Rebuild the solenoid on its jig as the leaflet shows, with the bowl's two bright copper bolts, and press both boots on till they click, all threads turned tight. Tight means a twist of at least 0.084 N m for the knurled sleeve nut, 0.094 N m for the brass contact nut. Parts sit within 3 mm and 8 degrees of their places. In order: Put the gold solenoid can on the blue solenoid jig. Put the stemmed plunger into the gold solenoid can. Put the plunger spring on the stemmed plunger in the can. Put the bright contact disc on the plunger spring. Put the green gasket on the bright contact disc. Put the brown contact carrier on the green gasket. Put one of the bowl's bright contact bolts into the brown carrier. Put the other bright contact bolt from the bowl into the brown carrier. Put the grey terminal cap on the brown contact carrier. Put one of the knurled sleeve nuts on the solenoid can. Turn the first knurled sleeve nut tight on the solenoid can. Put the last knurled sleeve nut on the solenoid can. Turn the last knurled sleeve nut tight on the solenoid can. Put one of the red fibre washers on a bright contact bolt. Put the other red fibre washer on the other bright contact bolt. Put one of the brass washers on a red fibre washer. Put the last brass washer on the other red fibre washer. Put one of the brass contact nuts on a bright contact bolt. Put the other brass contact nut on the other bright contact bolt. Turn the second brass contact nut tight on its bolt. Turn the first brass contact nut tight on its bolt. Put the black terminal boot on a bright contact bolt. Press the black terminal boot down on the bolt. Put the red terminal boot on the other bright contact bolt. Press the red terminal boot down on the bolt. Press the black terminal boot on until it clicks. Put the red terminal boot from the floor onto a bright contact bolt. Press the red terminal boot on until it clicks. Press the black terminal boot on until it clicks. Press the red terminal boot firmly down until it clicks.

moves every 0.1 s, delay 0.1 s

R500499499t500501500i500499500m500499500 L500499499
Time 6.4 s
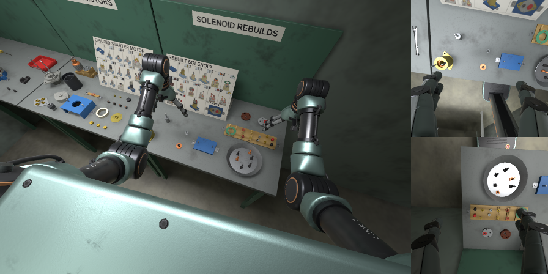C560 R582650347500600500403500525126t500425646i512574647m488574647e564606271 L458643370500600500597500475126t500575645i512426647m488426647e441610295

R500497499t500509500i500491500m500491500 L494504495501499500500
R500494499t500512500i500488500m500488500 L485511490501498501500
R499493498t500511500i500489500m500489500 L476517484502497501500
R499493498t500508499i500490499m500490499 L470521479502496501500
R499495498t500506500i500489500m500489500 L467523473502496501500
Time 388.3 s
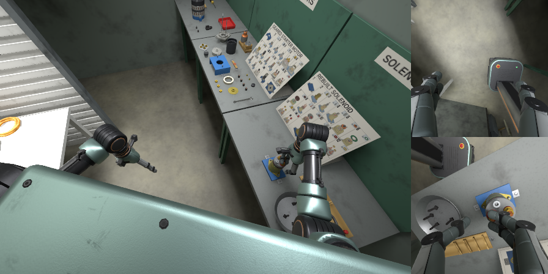C560 R588675316496599487526513596031t500475646i512523647m488523647e569619247 L426664313500600500597500475126t500575645i512426647m488426647e383598247

R491502505500558501500m500503501
R493502506500557501500i500503501
R495502507499557501500m500504501
R497502509499557501500i500504501
R499502509500556501500
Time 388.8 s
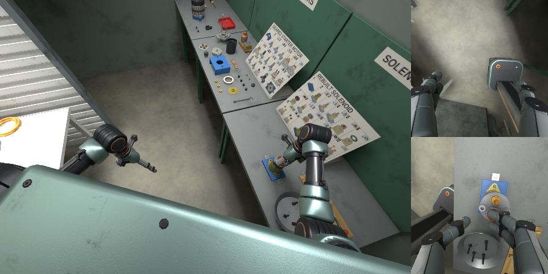C559 R583675320487599497596513523031t500475646i512523647m488523647e570619245 L426664313500600500597500475126t500575645i512426647m488426647e383598247

R501502509500556501500
R504502508500557501500
R506502507500557501500
R508502506500556501500
R509502504500556501500
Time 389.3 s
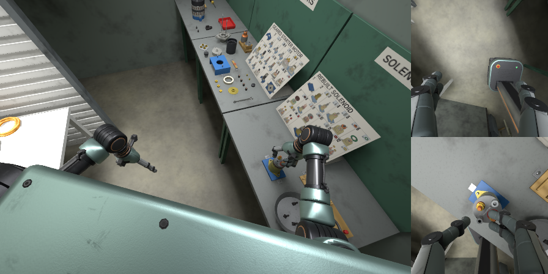C560 R585675326491599510568514428032t500475646i512524647m488524647e570620243 L426664313500600500597500475126t500575645i512426647m488426647e383598247

R509501501500548501500i500503500
R506498499500527500500m500502501
R502495498500509500500
hold
Ri500499500m500499500
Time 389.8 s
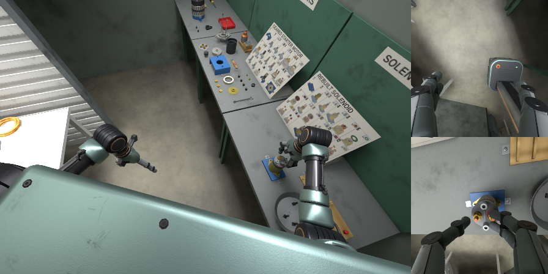C560 R588674327497599514521514403034t500475646i512526647m488526647e569620242 L426664313500600500597500475126t500575645i512426647m488426647e383598246

Ri500498500m500498499
hold
R499499498500491500500
R496499496500469500500i500499500
R493499495500452500500
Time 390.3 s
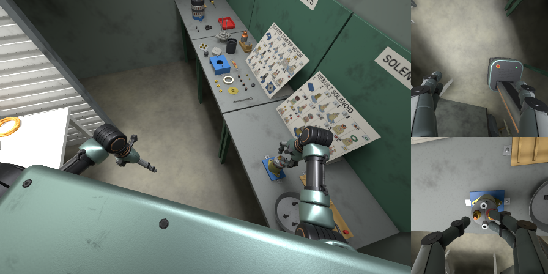C560 R587674326494599513540514410032t500475646i512524647m488524647e570620242 L426664313500600500597500475126t500575645i512426647m488426647e383598246

R492500493500445500500
R493499492501444500500
R496499491501445500500
R498499490500445500500
R499499489500444500500
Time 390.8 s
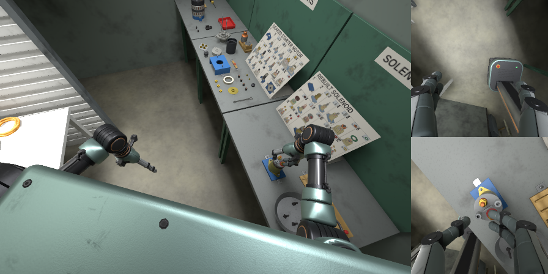C560 R583674322486599501599514490032t500475646i512524647m488524647e571619244 L426664313500600500597500475126t500575645i512426647m488426647e383598246

R501499489500445500500
R504500489500444500500
R505500491500445500500
R507499492500445500500
R509499493500443500500
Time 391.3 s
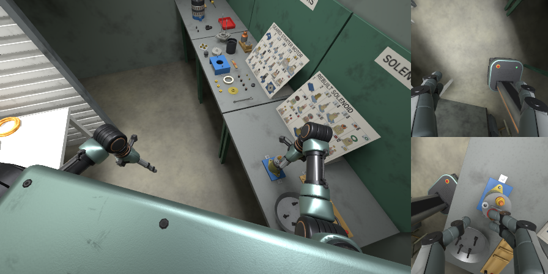C560 R586674317492599489558514580032t500475646i512524647m488524647e570619246 L426664313500600500597500475126t500575645i512426647m488426647e383598246

R510499496500444500500
R510499497500444499500
R509499499501445500500
R509500501500445500500
R509500503500444500500
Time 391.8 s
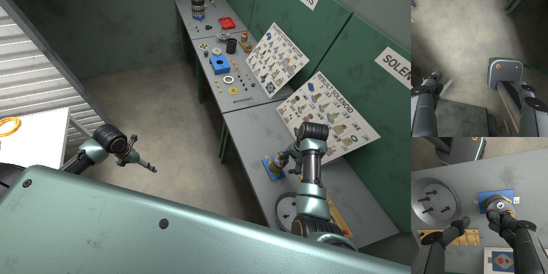C560 R591674316506599488458514590032t500475646i512524647m488524647e567619246 L426664313500600500597500475126t500575645i512426647m488426647e383598246

R508499505500445500500
R507499507500444500500
R505499508500445499500
R503499508501445500500
R501499508500444500500
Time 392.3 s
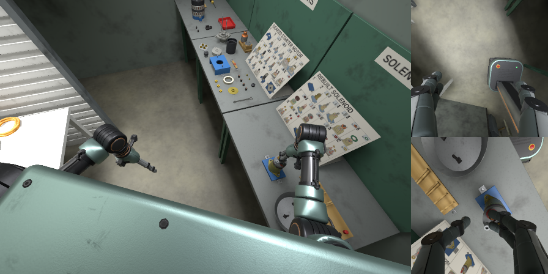C560 R594674321514599499401514508032t500475646i512524647m488524647e566620244 L426664313500600500597500475126t500575645i512426647m488426647e383598246

R500501507500452499500
R499504504500473500500
R500506499500500500500
R502504493500531500500
R502503489500551500500
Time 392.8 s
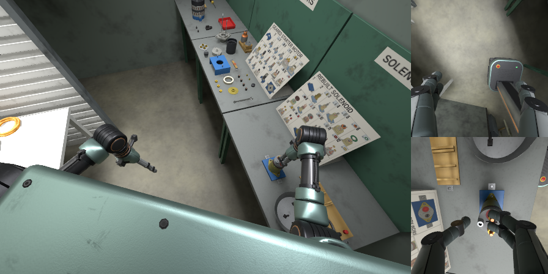C559 R595675322514599502402514483030t500475646i512523647m488521645e567620244 L426664313500600500597500475126t500575645i512426647m488426647e383598247

R501503488500557500500m500503502
R498502488500557500500m500503502
R495502488500558500500
R493502490500557501500i500503501m500502501
R492502491499558501500m500503501
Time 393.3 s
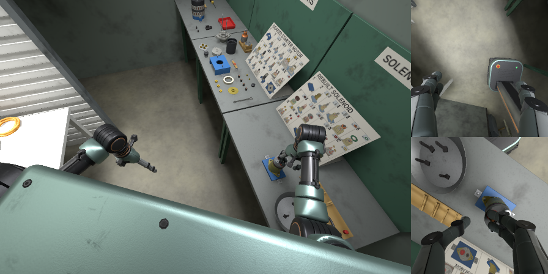C560 R593675317509599490438513577030t500475646i512522646m488522646e567619246 L426664313500600500597500475126t500575645i512426647m488426647e383598246

R491502493499557501500
R490502496499557500500i500503501
R489502498499557500500i500504501m500503501
R489502500499557501500
R490502502499557501500
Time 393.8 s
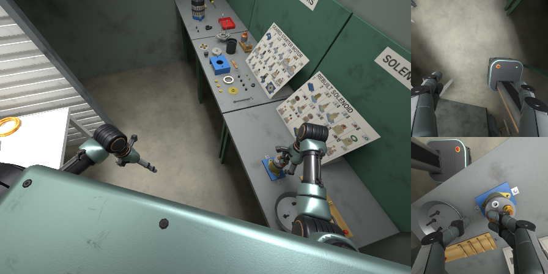C559 R587675316495599488536513592031t500475646i512522646m488523646e569619247 L426664313500600500597500475126t500575645i512426647m488426647e383598247

R492502505500557501500i500504501m500503501
R493502506500556501500
R495502507500557501500m500504501
R497502509499557501500i500504501
R499502509499557501500i500504501
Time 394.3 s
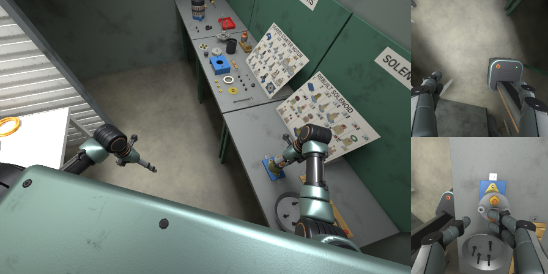C559 R583675321487599498598513514031t500475646i512523646m488523646e570619245 L426664313500600500597500475126t500575645i512426647m488426647e383598247

R502502509500557501500
R504502509500558501500i500504501
R506502507500557501500
R508502506500557501500m500503502
R510503504500558501500i500504501
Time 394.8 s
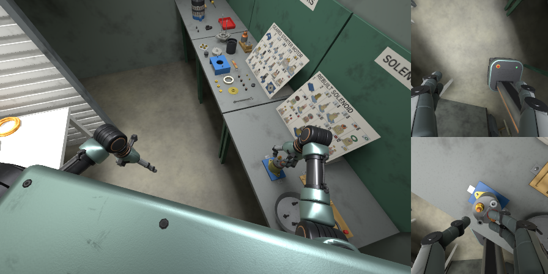C560 R586675326492599511561514422031t500475646i512523647m488524647e570620243 L426664313500600500597500475126t500575645i512426647m488426647e383598247

R509501502500549500500
R505498499500527500500i500504501
R502496498500508500500
R501496497m500502500
Ri500500499m500499499
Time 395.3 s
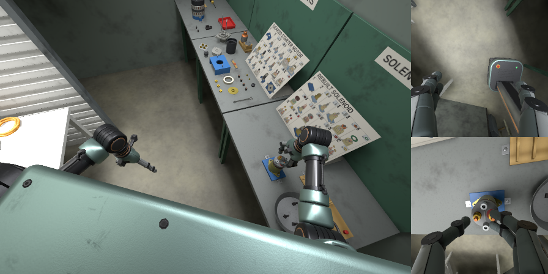C560 R588674327497599513521514403034t500475646i512527647m488526648e569620242 L426664313500600500597500475126t500575645i512426647m488426647e383598246

Ri500497500m500498499
Ri500497500m500498499
R499500499501491500500
R496500498501469500500i500499499
R493500495500450500500
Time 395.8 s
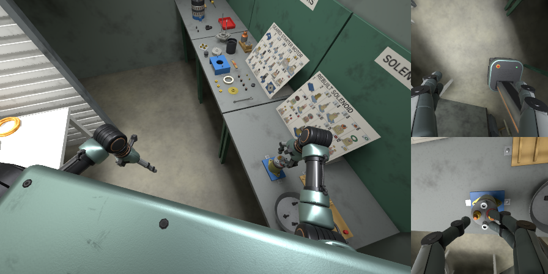C560 R587674326496599514533514407032t500475646i512524647m488524647e569620242 L426664313500600500597500475126t500575645i512426647m488426647e383598246

R492499493500444500500m500499500
R493499491500443500500
R495499490500444500500
R497499490500445500500
R500499490500445500500
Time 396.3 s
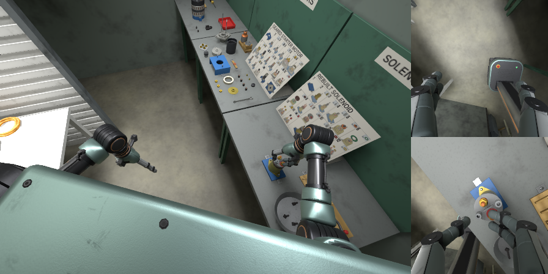C560 R583674322486599502599514490031t500475646i512524646m488523647e570619244 L426664313500600500597500475126t500575645i512426647m488426647e383598246

R502499489500443500500
R504499490500445500500
R505499491500444500500
R507499492500444500500
R509500493500444500500
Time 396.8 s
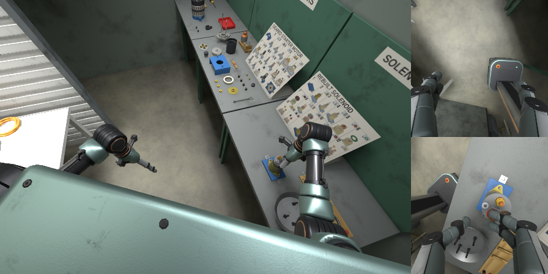C560 R586674317492599489557514581031t500475646i512524646m488523647e570619247 L426664313500600500597500475126t500575645i512426647m488426647e383598246

R510500495501444500500
R510499497501444500500
R510499499500443499500
R510499502500443499500
R508499504500445500500
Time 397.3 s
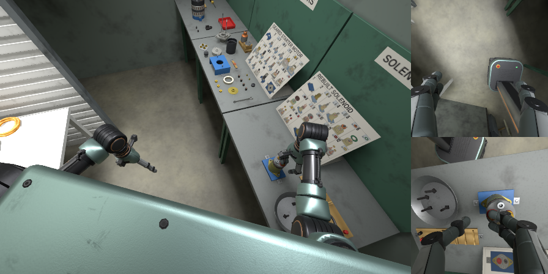C560 R591674316506599488457513589031t500475646i512524646m488523647e567619246 L426664313500600500597500475126t500575645i512426647m488426647e383598246

R508500505500444500500
R507500507500444500500
R505499508500444499500
R502499508501445499500
R500499508500443500500
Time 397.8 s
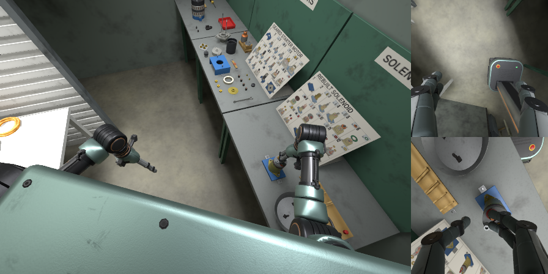C560 R594674321514599500401514507031t500475646i512524646m488523647e566620244 L426664313500600500597500475126t500575645i512426647m488426647e383598246

R500501507500452500500
R500504504500476500500
R501505498500505500500
R502504492500534500500
R501503489500552500500i500501501m500502500
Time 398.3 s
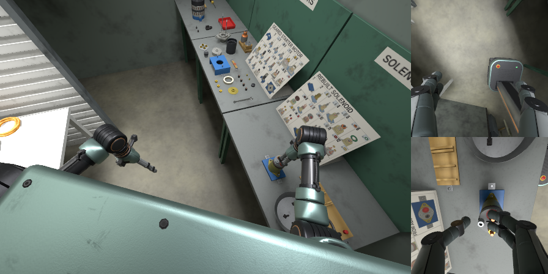C559 R595675323513599504404514477030t500475646i512522645m488522646e567620244 L426664313500600500597500475126t500575645i512426647m488426647e383598247

R499503488500557500500i500503502m500502500
R497502488500558501500m500502500
R494502489500556501500i500507503
R493502490499557500500i500508503
R491502492499557501500i500509503
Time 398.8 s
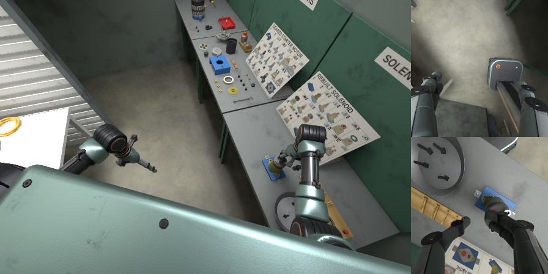C559 R592675317508599490440513579029t500475646i512519646m488524646e567619246 L426664313500600500597500475126t500575645i512426647m488426647e383598247

R490502494500556501500i500509503
R489502496499557500500i500509502m500501501
R489502499499556501500i500510502
R490502502499557501500i500510502
R490502503499557501500i500510502
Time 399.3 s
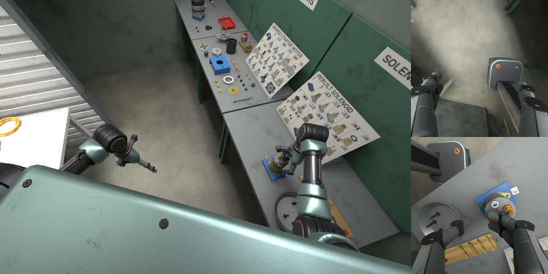C559 R587675316496599488529513595030t500475646i512521647m488523646e569619247 L426664313500600500597500475126t500575645i512426647m488426647e383598247

R492502505499556501500
R493502507499558501500i500509502
R495503508500557501500m500502501
R497503508500556501500
R500503509499557501500
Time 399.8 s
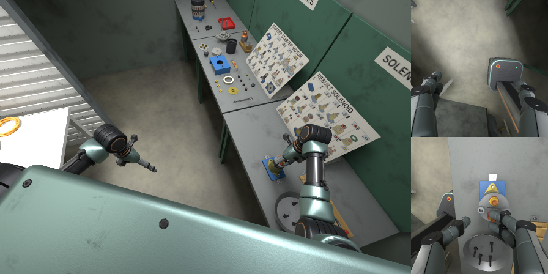C559 R583675321487599499598513512032t500475646i512524647m488523647e570619245 L426664313500600500597500475126t500575645i512426647m488426647e383598247

R502503509499558501500i500507501
R504503509500558501500
R506503507500557501500
R508503506500558501500i500506501
R510503504500558501500
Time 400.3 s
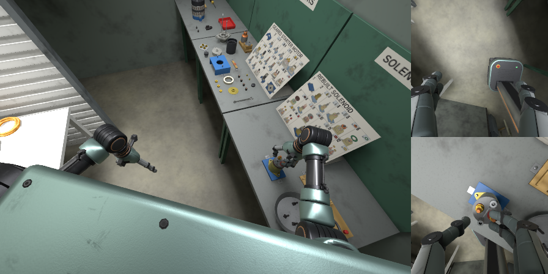C559 R586675327492599512559514420032t500475646i512525647m488524647e570620243 L426664313500600500597500475126t500575645i512426647m488426647e383598247

R508501501500546501500i500505501
R505498499500524501500
R502496498i500504501
R501496497i500503501
Rm500499500
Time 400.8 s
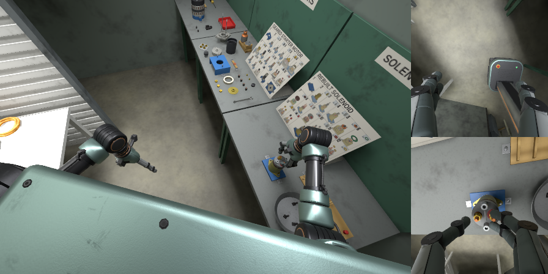C560 R588674327497599514521514403034t500475646i512528648m488525647e569620242 L426664312500600500597500475126t500575645i512426647m488426647e383597246

Ri500501500m500498500
Ri500499500
R498499498500490500500i500497499m500499499
R494499497500468500500i500496499
R492499495500450500500i500496499
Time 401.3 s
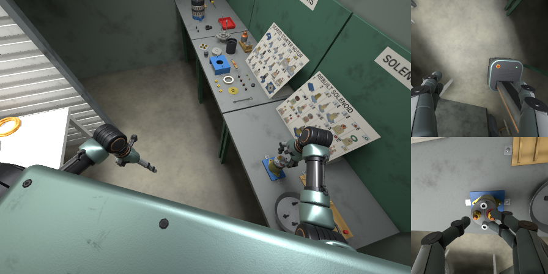C560 R586674326494599513541514410033t500475646i512526647m488523647e569620242 L426664313500600500597500475126t500575645i512426647m488426647e383598246

R493499493500444500500
R494499491500444500500
R495499491501445500500
R497499490501444500500
R500499489500445500500
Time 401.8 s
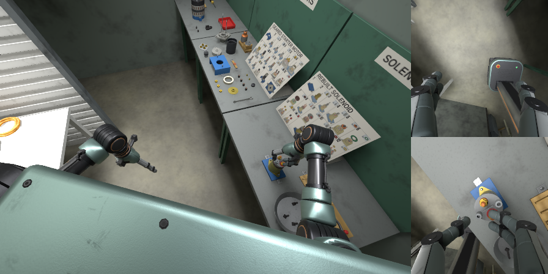C560 R583674322486599502599514492032t500475646i512524647m488524646e570619244 L426664313500600500597500475126t500575645i512426647m488426647e383598246

R502499489500445499500
R504499490500443500500
R505499491500444500500
R507499492500444500500
R509500493500444500500
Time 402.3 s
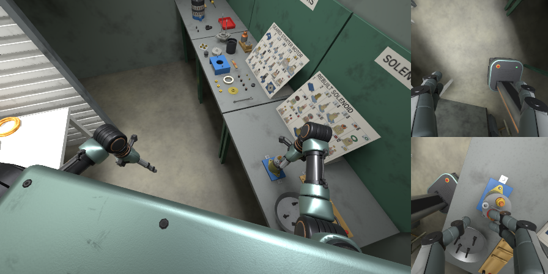C560 R586674317492599489556514582032t500475646i512524647m488524646e569619246 L426664313500600500597500475126t500575645i512426647m488426647e383598246

R510499496500445500500
R510499497500444499500
R510499499500443500500
R509500501500444500500
R509499504501445500500
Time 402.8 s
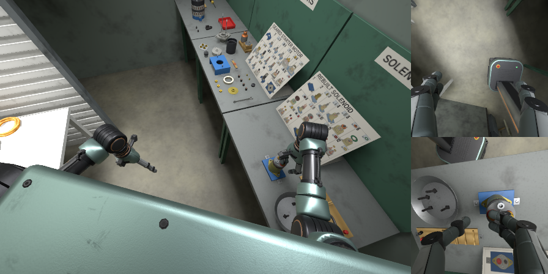C560 R591674316506599487457514589032t500475646i512524647m488524646e567619247 L426664313500600500597500475126t500575645i512426647m488426647e383598246

R508499505500444500500
R507499507500444499500
R505500508500444499500
R502500508500443500500
R500499508500443500500
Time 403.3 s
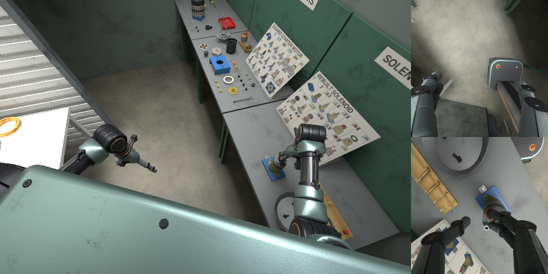C560 R594674321514599499401514506032t500475646i512524647m488523646e566620244 L426664313500600500597500475126t500575645i512426647m488426647e383598246

R500501507500453500500
R500504504500475500500
R501506498500504500500
R502504493501534500500
R502504490500552500500
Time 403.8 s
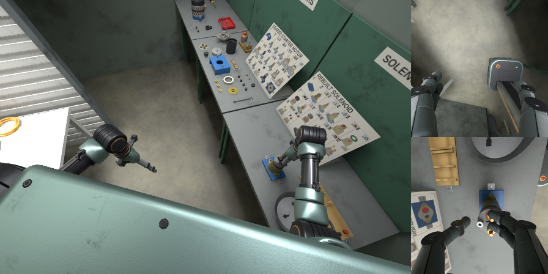C559 R594675322513599503402514486030t500475646i512522646m488523646e567620244 L426664313500600500597500475126t500575645i512426647m488426647e383598247

R501504489500557500500
R498502488500558500500m500501501
R496502489500557500500
R494502490499556500500i500503501
R492502491499557501500i500504501m500500501
